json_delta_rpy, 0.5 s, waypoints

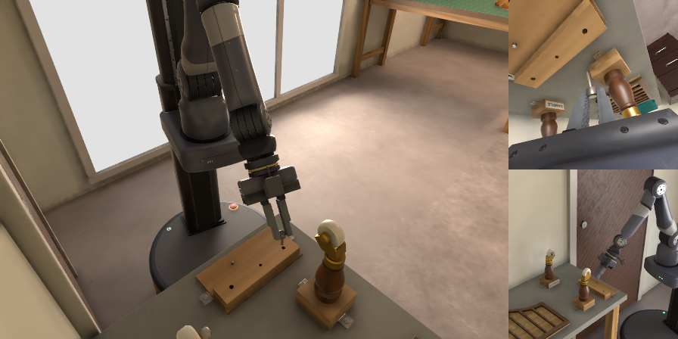R 565 -13 129, 62 0 -78, 11 99 9, 14. Base. Camera 951 -253 644, -71 33 -62, 43 90 -1

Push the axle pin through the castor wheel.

{"arm": {"position": {"x": 18.9, "y": 65.8, "z": 40.5}, "rotation": {"roll": -13.9, "pitch": 21.3, "yaw": 45.5}, "grip": 0.00}}
